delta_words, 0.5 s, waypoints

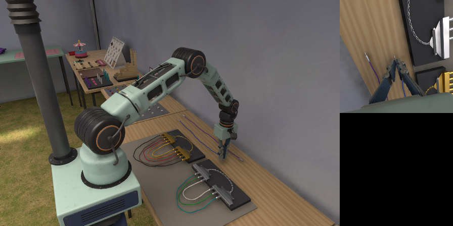R 253 750 945, 0 100 -1, -89 -1 -47, 8. Base. Camera 791, -1 47 88, 100 1 0

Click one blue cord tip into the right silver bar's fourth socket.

R right 1 up 179 ccw 27 close 8
